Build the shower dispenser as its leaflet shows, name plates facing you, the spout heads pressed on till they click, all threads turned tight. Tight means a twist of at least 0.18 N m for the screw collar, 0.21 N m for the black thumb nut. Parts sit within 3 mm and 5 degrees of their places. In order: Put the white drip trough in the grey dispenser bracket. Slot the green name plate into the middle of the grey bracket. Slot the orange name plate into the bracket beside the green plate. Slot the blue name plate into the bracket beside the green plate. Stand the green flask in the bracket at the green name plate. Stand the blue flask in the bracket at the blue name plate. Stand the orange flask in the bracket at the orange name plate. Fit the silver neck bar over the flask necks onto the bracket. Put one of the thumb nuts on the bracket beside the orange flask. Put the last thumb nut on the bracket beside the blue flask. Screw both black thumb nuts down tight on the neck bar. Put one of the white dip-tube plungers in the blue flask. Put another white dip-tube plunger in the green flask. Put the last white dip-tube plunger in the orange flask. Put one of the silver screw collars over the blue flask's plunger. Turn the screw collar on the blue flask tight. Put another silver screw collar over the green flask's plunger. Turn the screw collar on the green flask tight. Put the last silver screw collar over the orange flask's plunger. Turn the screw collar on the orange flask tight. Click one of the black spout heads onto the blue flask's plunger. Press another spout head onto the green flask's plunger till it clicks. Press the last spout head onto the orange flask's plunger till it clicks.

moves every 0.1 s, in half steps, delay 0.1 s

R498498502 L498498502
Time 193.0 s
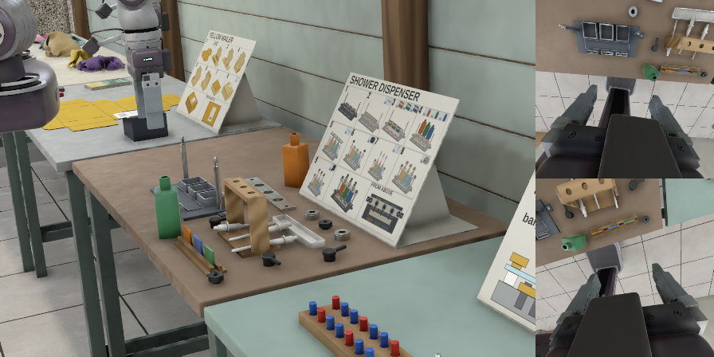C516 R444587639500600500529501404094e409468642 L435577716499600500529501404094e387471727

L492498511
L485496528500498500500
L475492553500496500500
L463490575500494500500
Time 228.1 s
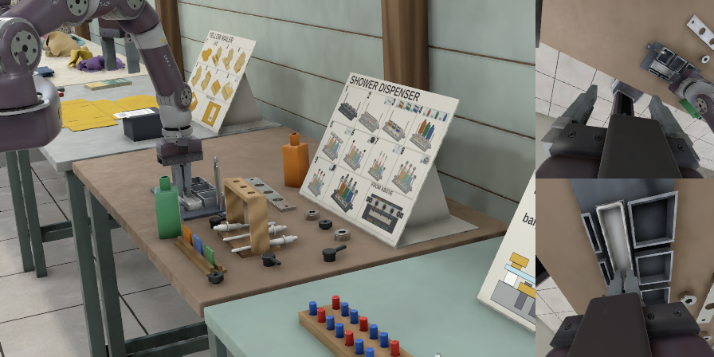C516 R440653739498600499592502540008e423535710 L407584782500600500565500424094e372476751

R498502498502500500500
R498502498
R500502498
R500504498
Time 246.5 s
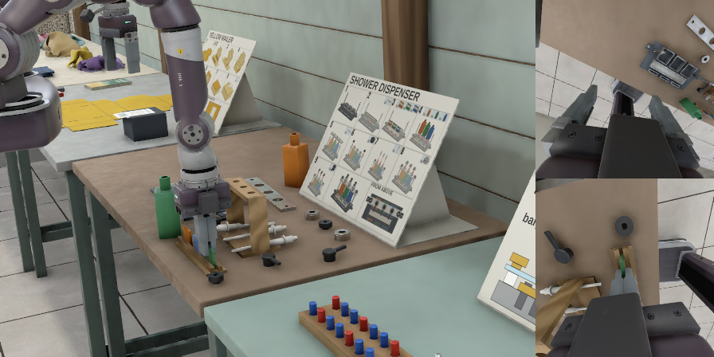C516 R463650639500600500408500462004e451523639 L407584782500600500565500424094e372476751

hold
hold
R498480500500498500500
R498460500500494500500
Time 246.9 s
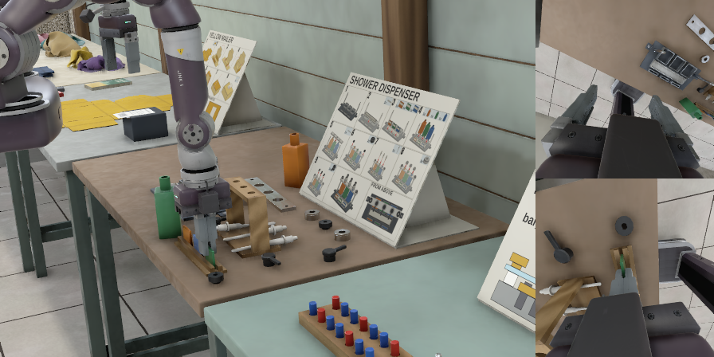C516 R463649639500600500408500461004e451522639 L408584782500600500565500424094e372476751

R498448500500482500500
R498442500500470500500
R498436500500464500500
R498436502500462502500
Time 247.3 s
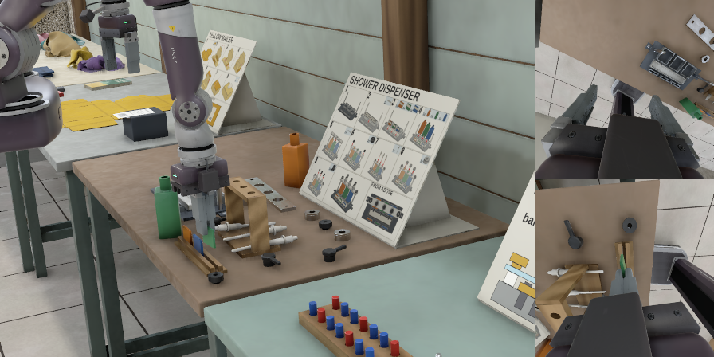C516 R463636639501600500417501444004e446511639 L407584782500600500565500424094e372476751

R497436504500462502500
R495436507500462502500
R493438519500462500500
R489442531500462500500
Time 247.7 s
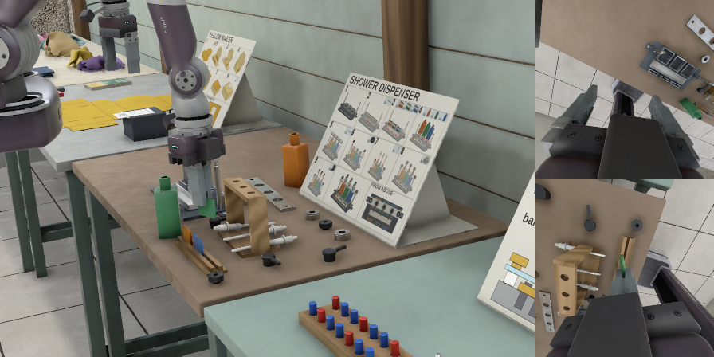C516 R462623641501600500436500423004e438499641 L408584782499600500565500424094e372476751

R487452542500462502500
R485464550500462502500
R484476556502462502500
R481486562502460500500
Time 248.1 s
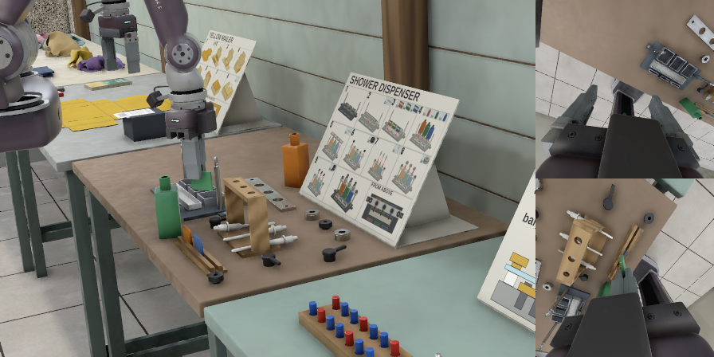C516 R460616649500600499457499410004e434494646 L407584782499600500565500424094e372476751

R479492563502460500500
R481496564502462500500
R481496564502462500500
R479498565502462500500
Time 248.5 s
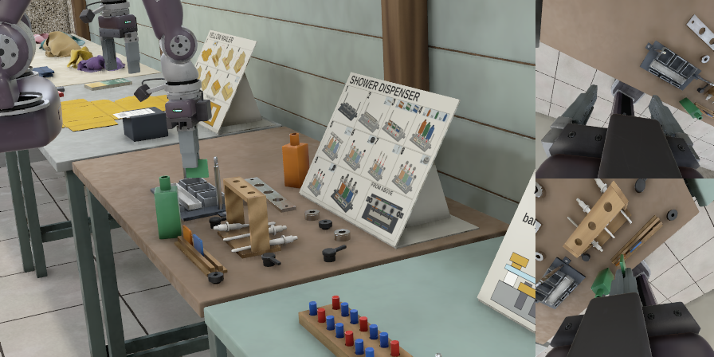C516 R456614664500600500488500401004e430492657 L408584782500600500565500424094e372476751

R479498565502462500500
R481498564500462502500
R481496564500462502500
R481498564502462500500
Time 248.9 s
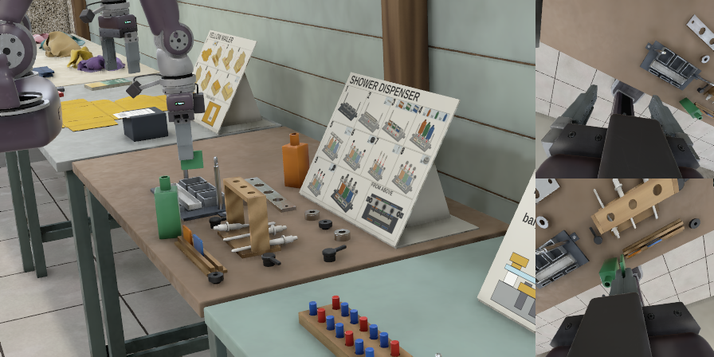C516 R452613676500600499512499401004e428492664 L407584782500600500565500424094e372476751

R481498564502462500500
R479496563502462500500
R479496561502462500500
R481496564502462500500
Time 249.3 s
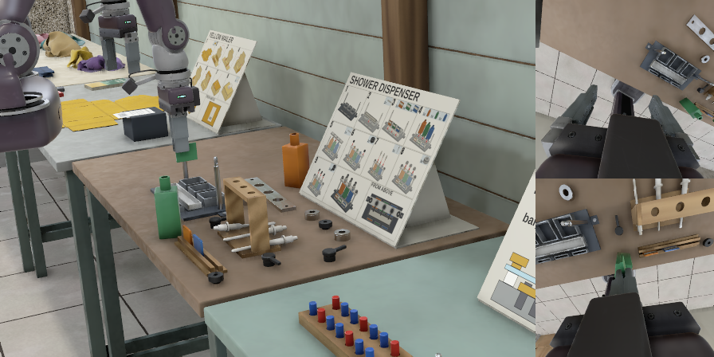C516 R448613691500600499543500410004e423492674 L407584782500600500565500424094e372476751

R483498564502460500500
R481498564502460500500
R481498564502462500500
R481496562502462500500
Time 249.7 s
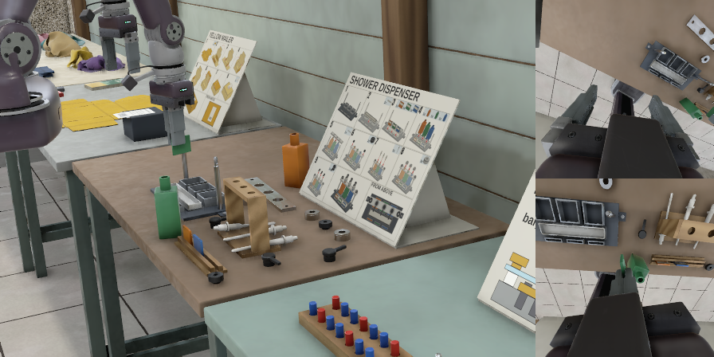C516 R444612705500600500567500426004e420493681 L407584782500600500565500424094e372476751

R479496561500462500500
R481496564500462500500
R481498562502462500500
R481498562502462500500
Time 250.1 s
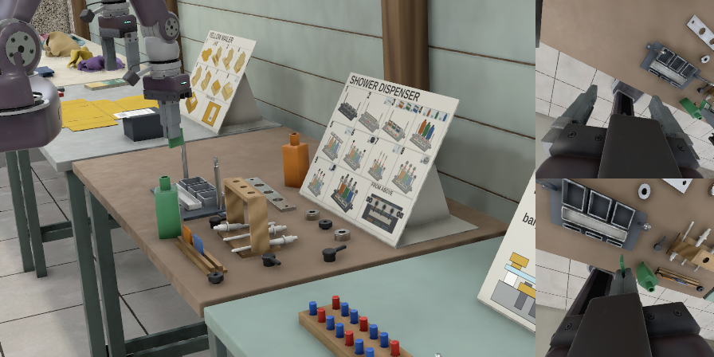C516 R441612716500600499583500444004e417495687 L407584782500600500565500424094e372476751

R481500562502462500500
R481504562502462500500
R482512558502462500500
R483524554502462500500
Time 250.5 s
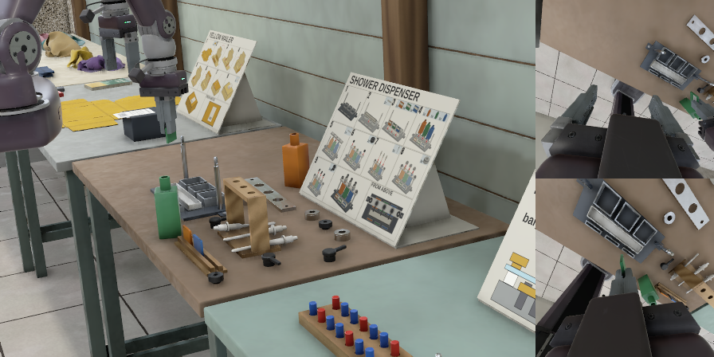C516 R437613731500600500596500473004e414500695 L407584782500600500565500424094e372476751

R486538544502462500500
R488550534502462500500
R492558521502462498500
R494562509502462498500
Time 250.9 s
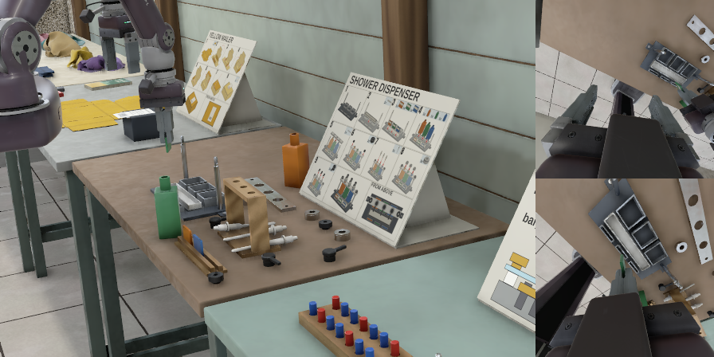C516 R434622739499600500600501498004e414507701 L407584782500600500565500424094e372476751

R498564502502462500500
R498564500500462500500
R500560498500464498500
R499554496502468498500
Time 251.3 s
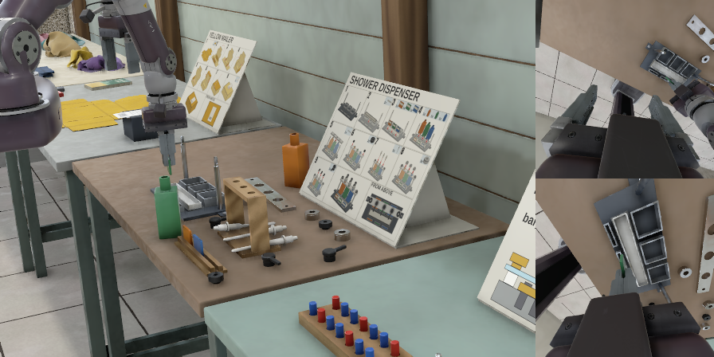C516 R434635740499600499597501526004e416517707 L407584782500600500565500424094e372476751

R499544496502478498500
R499532496500490500500
R500516498500496500500
hold
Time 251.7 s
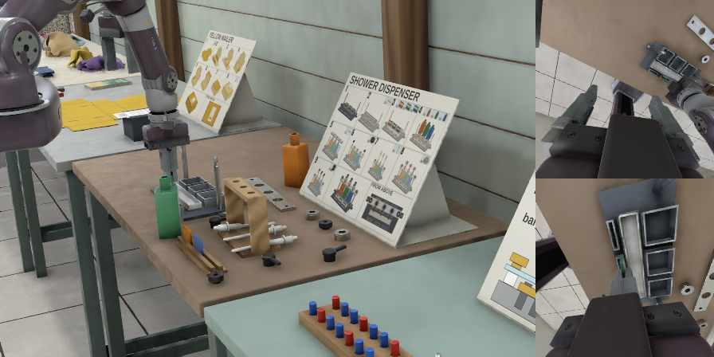C516 R434644740500600500592501539004e418526709 L407584782500600500565500424094e372476751

R498498498
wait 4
R501498496
hold
hold
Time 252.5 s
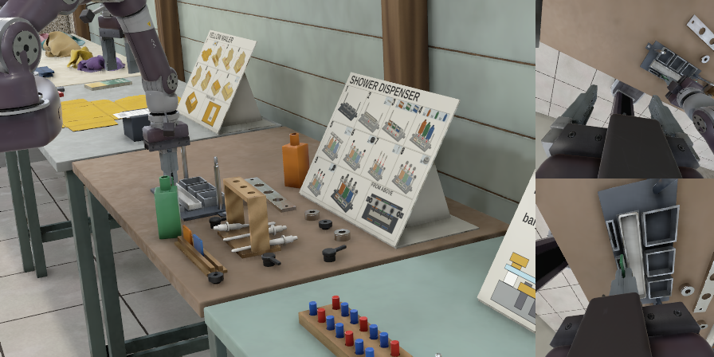C516 R434644740500600500592500540004e418526709 L407584782500600500565500424094e372476751

hold
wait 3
R496500497496500499500
R497500495490500496500
R499498496481500493500
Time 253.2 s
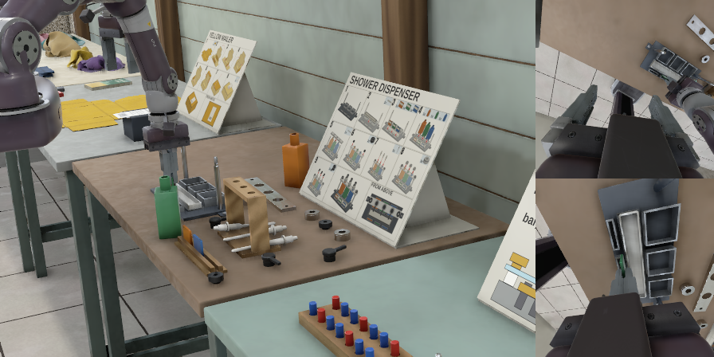C516 R434645739500600497592501539004e417527710 L407584782500600500565500424094e372476751

R497498493475500490500
R497498493471500489500
R497498495471500489500
R497498493471500489500
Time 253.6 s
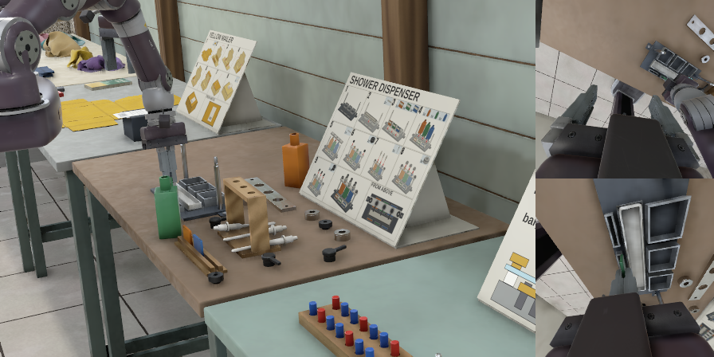C516 R433645739507597477592502539004e413532714 L407584782500600500565500424094e372476751

R499498494475500490500
R499498496483500493500
R499498496490500496500
hold
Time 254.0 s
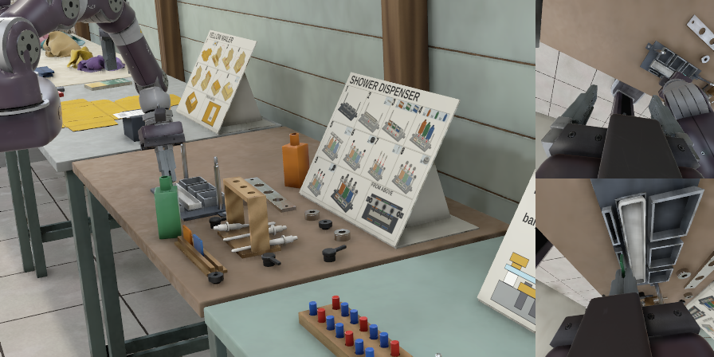C516 R433644738512592464592503539004e410537717 L407584782500600500565500424094e372476751

R499500496498500500500
hold
hold
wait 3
R492502497
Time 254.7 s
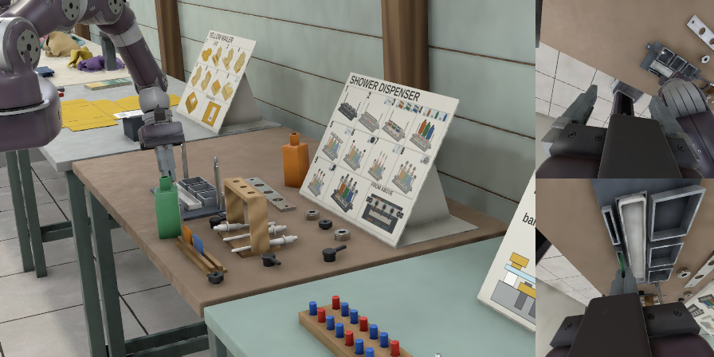C516 R433644738513592463592503539004e410538717 L407584782500600500565500424094e372476751

R491506494500500502500
R491512494
R493516495
R495518495
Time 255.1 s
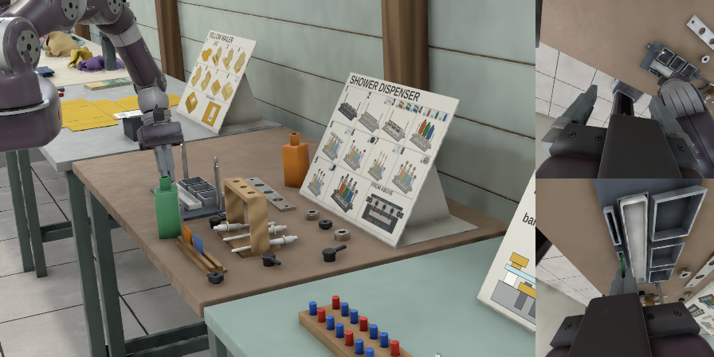C516 R433644738513592463592502539004e410538718 L407584782500600500565500424094e372476751

R495520495
R495522495
R495524495
R495526495
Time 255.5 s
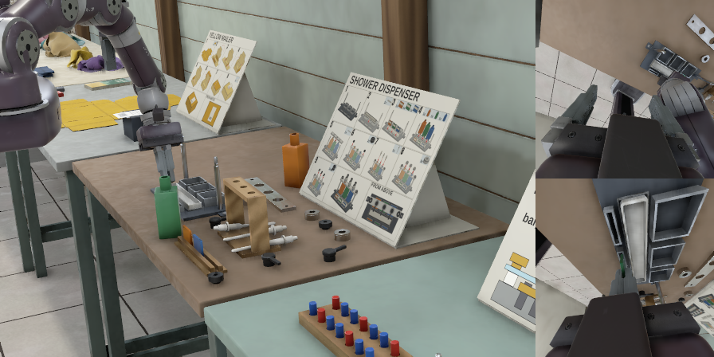C516 R433644738513592463592503539004e410538718 L407584781500600500565500424094e372476752

R494526497
R494524497
hold
hold
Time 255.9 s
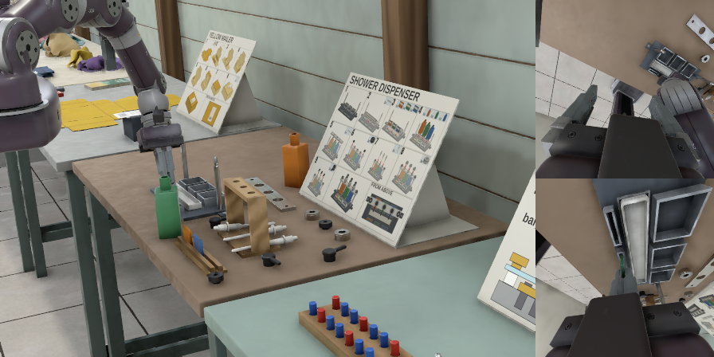C516 R433645738513592463592503539004e410539718 L407584781500600500565500424094e372476752

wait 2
R494514497
R494508497
R494504497
R494500497
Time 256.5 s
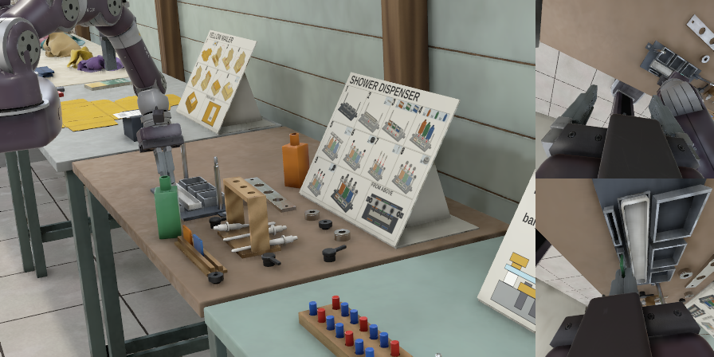C516 R433645738513592463592503539004e410538718 L407585782500600500565500424094e372476751

hold
hold
hold
R498496498
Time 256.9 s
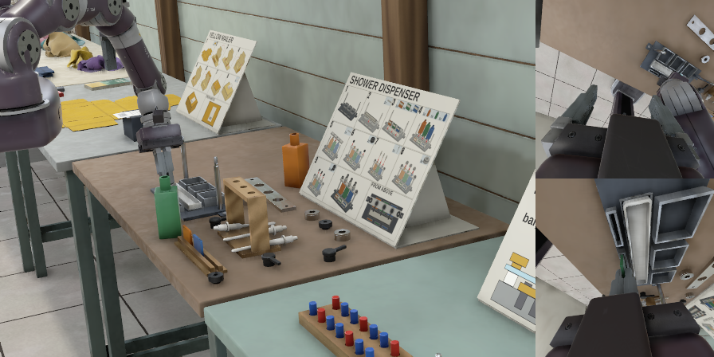C516 R432645738512592463592504539004e410538718 L407584782500600500565500424094e372476751

hold
R498498498
hold
hold
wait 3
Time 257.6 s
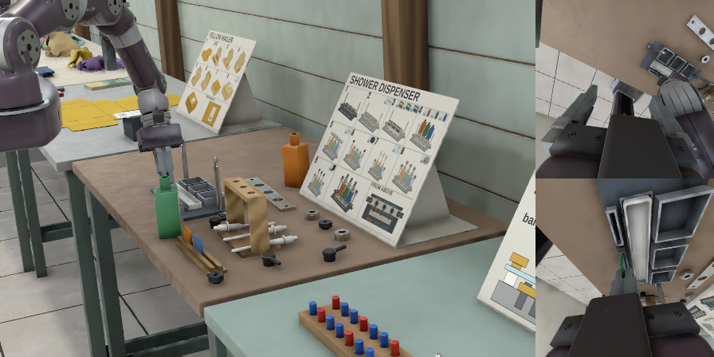C516 R432645738512592463592504539004e410538718 L407584782500600500565500424094e372476751

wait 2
R500498498502500500500
R500496498
R500498498
R498502498
hold
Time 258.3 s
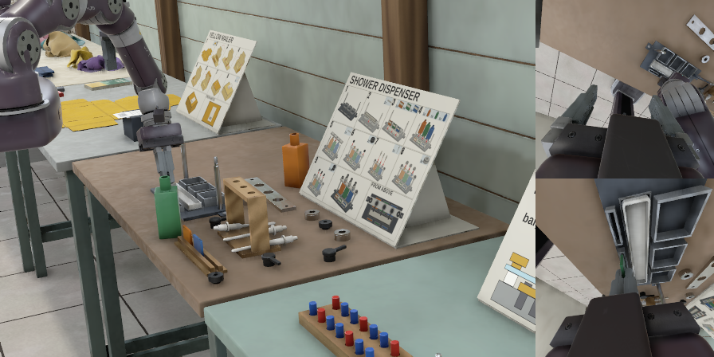C516 R432645738512592464592504539004e410538717 L407584782500600500565500424094e372476751

R498502498
R498502498
R498504498
R500504498
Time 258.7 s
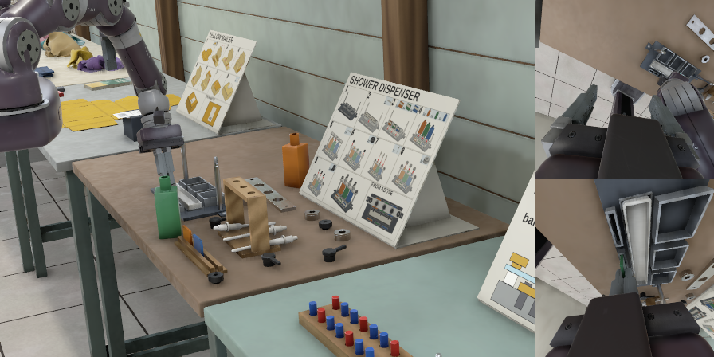C516 R432646738512592464592504539004e410538717 L407584782500600500565500424094e372476751

R500504498
hold
hold
R498498500
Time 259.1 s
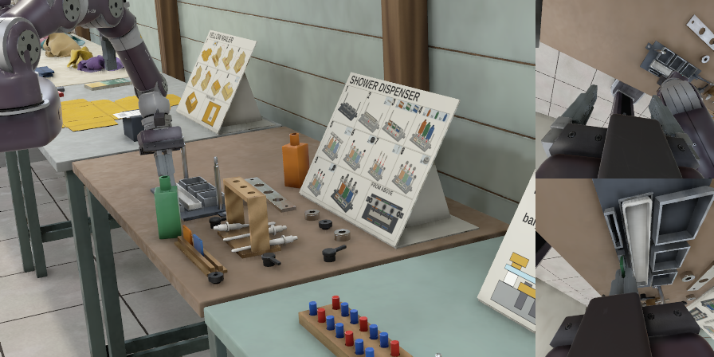C516 R432647738512592463592504539004e410539718 L407584782500600500565500424094e372476751

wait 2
R498508500
R498514500502500500516
R498512500
hold
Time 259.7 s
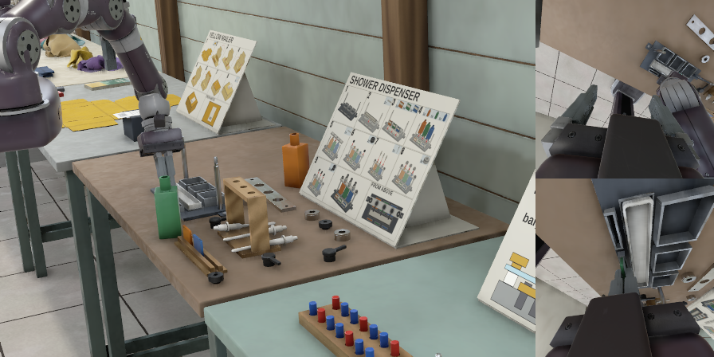C516 R432649738512592464592504539020e410541718 L407584782500600500565500424094e372476751

hold
R498498498
hold
hold
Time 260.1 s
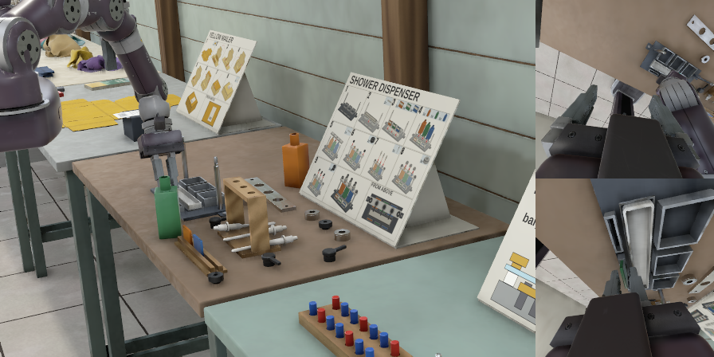C516 R432649738512593464592504539020e410541718 L407584782500600500565500424094e372476751

hold
R498498498500500500480
hold
hold
hold
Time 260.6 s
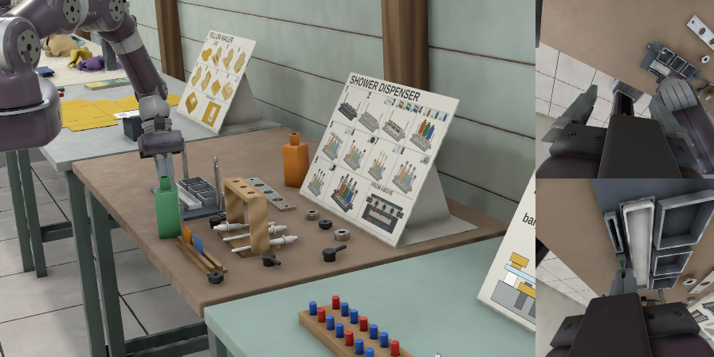C516 R432649738512593464592504539004e410541718 L407584782500600500565500424094e372476751

R500492498
R500478498
R498476498504498501500
R499486496511498504500
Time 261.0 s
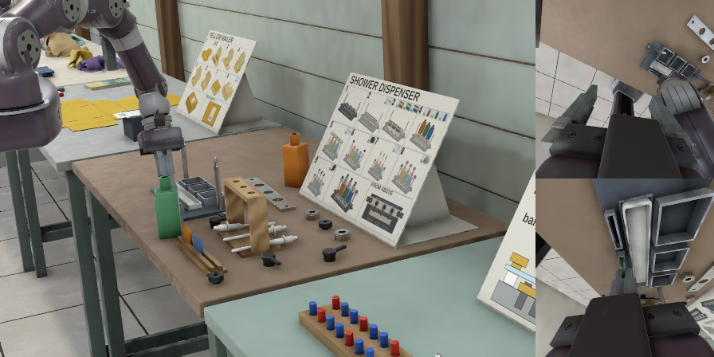C516 R432646738512593465592503540004e410538717 L407584782500600500565500424094e372476751

R499496496519500507500
R499498496527502509500
R501498496529500509500
R499498496527500509500
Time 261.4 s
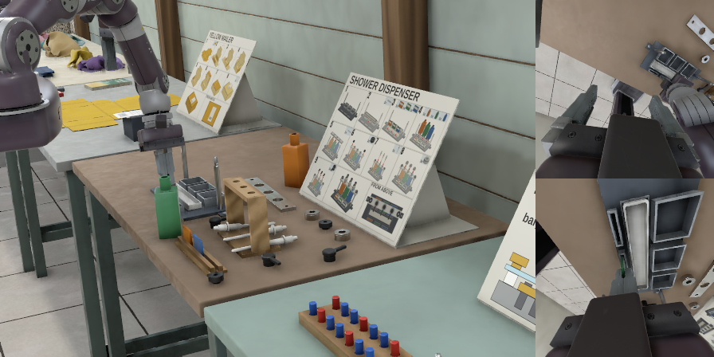C516 R432646737507598479592502540004e413532715 L407584782500600500565500424094e372476751

R499500494523500508500
R499498496515500505500
R500498498508500503500
R498498498
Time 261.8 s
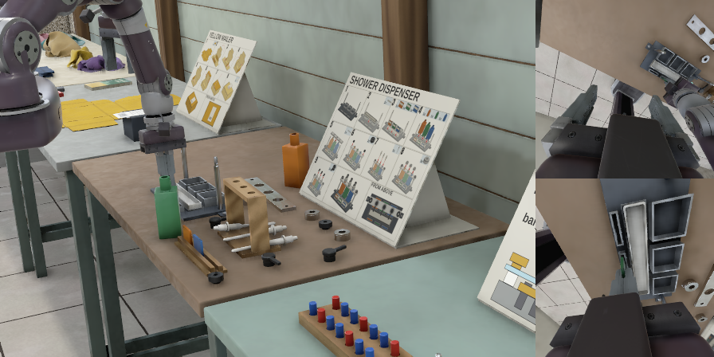C516 R433646737502600493592501540004e416527710 L407584782500600500565500424094e372476751

R498498498502500500500
R498498498
hold
hold
hold
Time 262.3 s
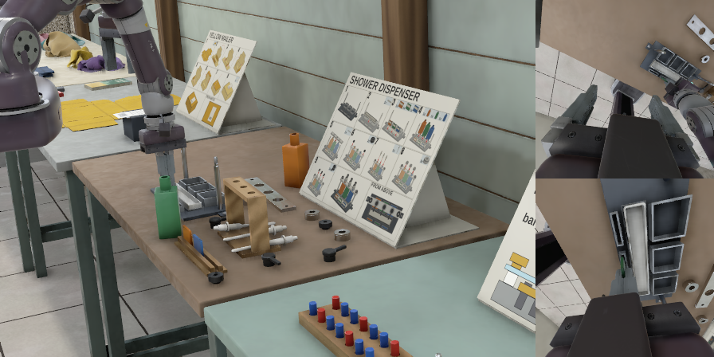C516 R432646737502600494592500540004e416527710 L407584782500600500565500424094e372476751

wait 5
R500504498498502500500
R500508498
R500506498
R498502498
R498502498
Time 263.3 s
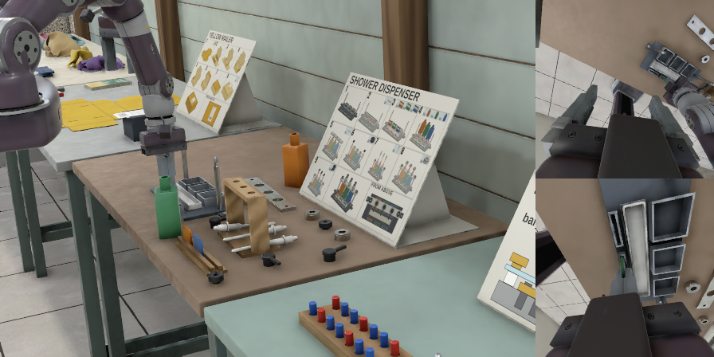C516 R433647737502600493592501539004e416528711 L407584782500600500565500424094e372476751

R498504498
hold
R498502498
R498504498
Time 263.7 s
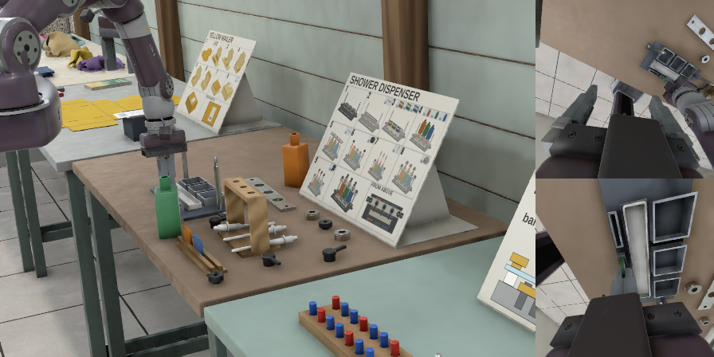C516 R433648737502600493592501539004e417529711 L407584782500600500565500424094e372476751

R498504498
hold
hold
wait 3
R500508498
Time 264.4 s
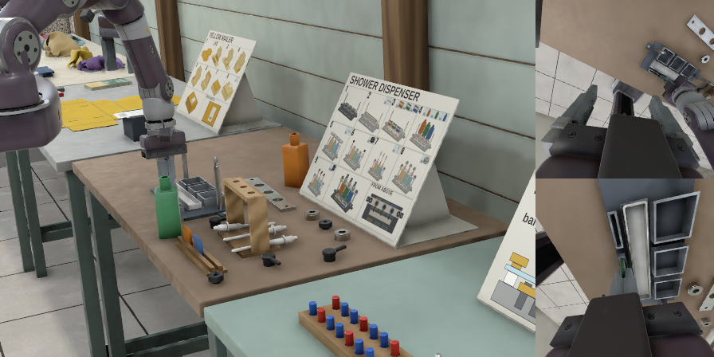C516 R433649737502600493592501539004e417530711 L407584782500600500565500424094e372476751

R500514498500500500516
R498510498
hold
R498500498
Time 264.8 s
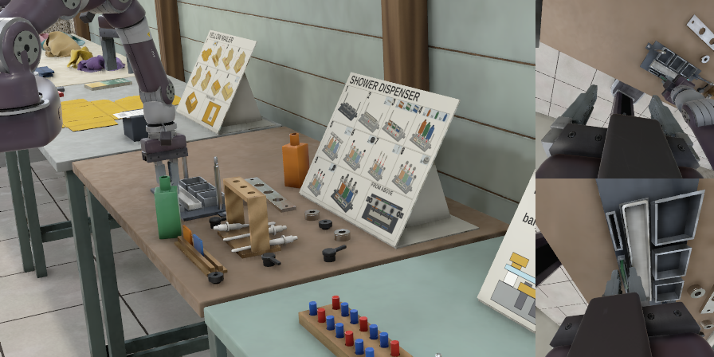C516 R433651737502600493592501539020e417532711 L407584782500600500565500424094e372476751

hold
hold
hold
R498478498
R499456496500504500500
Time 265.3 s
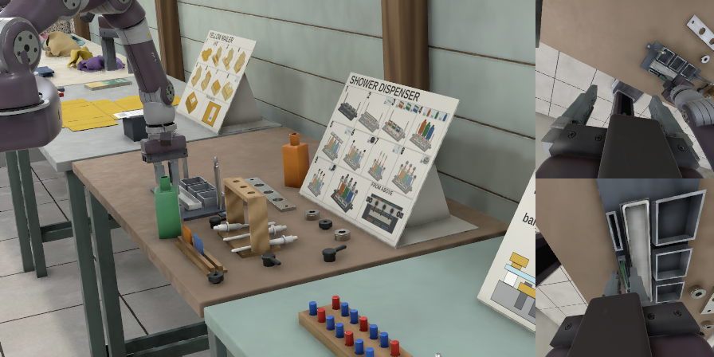C516 R433650737502600493592501539020e417530711 L407584782500600500565500424094e372476751

R502442488500516498500
R506436479500528498500e503438482 L499498494500502500460e500502500
R512438464502534498500 L505504483500508500460e503502496
R517448448502536498500 L512510466500514500460e507502493
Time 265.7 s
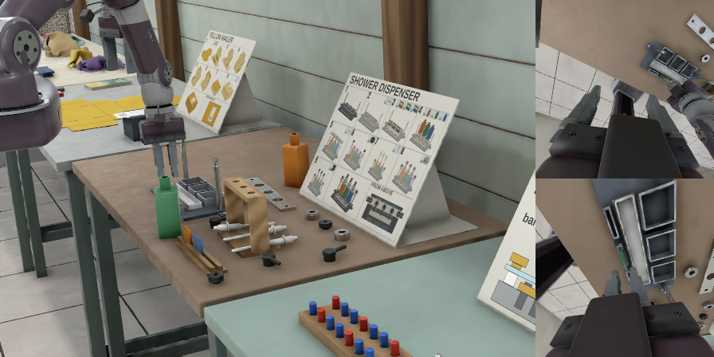C516 R434638734502600494597499526020e416521709 L408585781500600499564500423068e372476751

R521464435500536498500 L518520442500524500470e514504488
R524476429500538498500 L525526427500532498500e521506483
R525484425502538500500 L528530418500536498500e528508480
R525488425502538500500 L529532414500536500500e534510479
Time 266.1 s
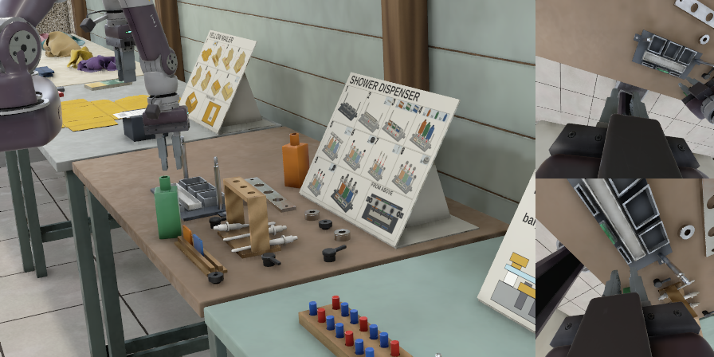C516 R439631719502600495600498495020e422510698 L413591767499600500545501411024e376477748

R527488425500536498500 L529532412498538500500e537514476
R525488425500536498500 L529532412498538498500e539516474
R525488425500536498500 L529530414498538498500e540518470
R525490425500538498500 L529530414498538498500e542520467
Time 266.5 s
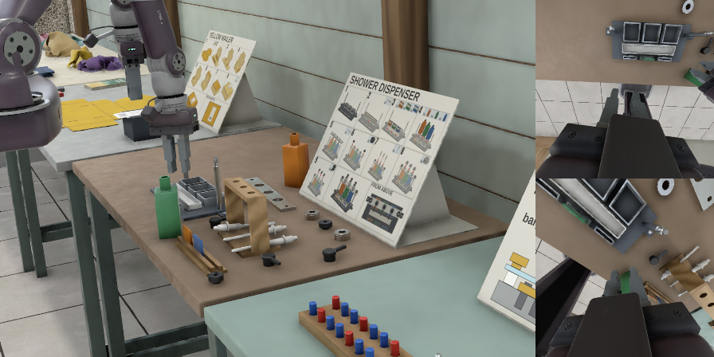C516 R445629703501600496595498469020e427506688 L420598749499600501519501402024e385481742

R525490425500538498500 L531532414498538498500e543524463
R525490425500538498500 L531532414498538500500e544524459
R527490427500536498500 L531532414496538499500e544526457
R527488427500536500500 L529532414496538497500
